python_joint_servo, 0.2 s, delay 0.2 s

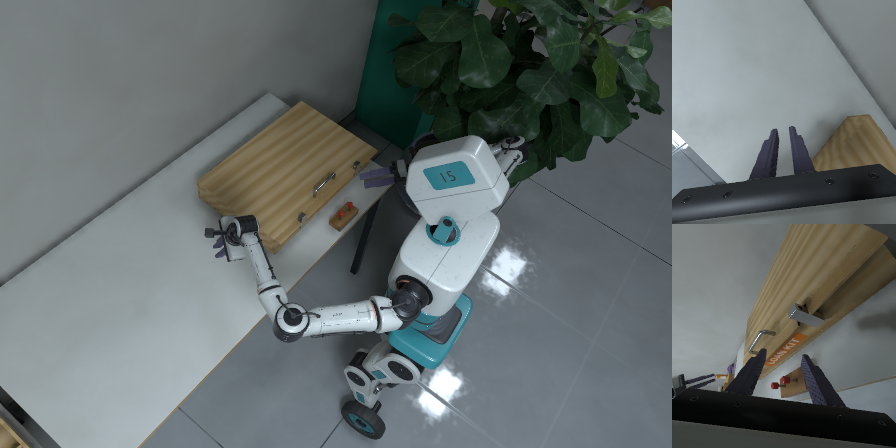R joints 84 97 -120 122 -141 -7 107, 449 -303 922, 75 52 -42, -23 -39 -89, 64. L joints 97 50 -89 82 80 -75 89, 634 324 1021, 42 0 -91, 75 -57 34, 20. Torso joints 374. Base. Camera -17 987 2528, 22 -53 -82, -82 -55 13
right.servo_j([1.459, 1.688, -2.100, 2.131, -2.455, -0.120, 1.873])
right.gripper.move(0.064)
left.servo_j([1.684, 0.872, -1.561, 1.431, 1.397, -1.314, 1.547])
left.gripper.move(0.020)
torso.move(0.374)
base.move(0.000, 0.000, 0.000)

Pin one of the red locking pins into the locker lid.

right.servo_j([1.402, 1.668, -2.132, 2.068, -2.404, -0.299, 1.567])
left.servo_j([1.682, 0.872, -1.562, 1.432, 1.395, -1.311, 1.549])
torso.move(0.376)
